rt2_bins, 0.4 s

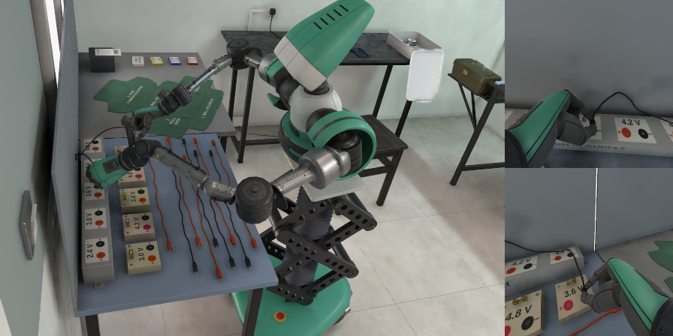R 585 -265 67, 38 46 -80, 77 -63 1, 0, tips 15 37 124, 16 59 126, 6 45 62, -10 43 55, -22 42 51. L 715 -8 104, 21 -57 -80, -94 -35 1, 0, tips 15 -36 124, 16 -58 125, 6 -45 63, -10 -43 56, -22 -42 51. Base. Camera 677 1140 972, -29 -76 -58, -95 28 12

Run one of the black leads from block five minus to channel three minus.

0 128 128 122 128 128 128 255 128 128 128 128 128 128 128 128 128 128 128 128 128 128 128 128 128 122 128 128 128 255 128 128 128 128 128 128 128 128 128 128 128 128 128 128 128 128 128 128
